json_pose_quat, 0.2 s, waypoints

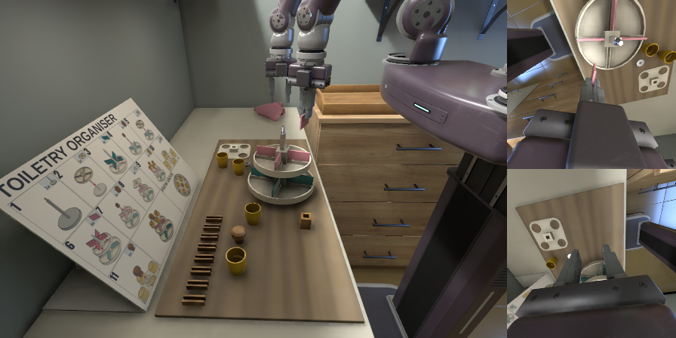R 389 -309 208, 0 0 -100, -100 0 0, 42. L 328 -127 220, 0 1 -100, 88 -48 0, 3. Base. Camera 437 529 449, 5 -85 -52, -100 -4 -2
{"right": {"position": [0.389, -0.309, 0.208], "rotation": [0.001, -0.707, 0.707, 0.002], "gripper": 0.042}, "left": {"position": [0.328, -0.127, 0.220], "rotation": [0.003, -0.861, -0.508, -0.001], "gripper": 0.003}, "base": [0.000, 0.000, 0.000]}

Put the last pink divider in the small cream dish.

{"right": {"position": [0.389, -0.307, 0.209], "rotation": [-0.001, -0.709, 0.705, -0.001]}, "left": {"position": [0.361, -0.129, 0.204], "rotation": [-0.001, -0.835, -0.551, -0.001], "gripper": 0.000}}
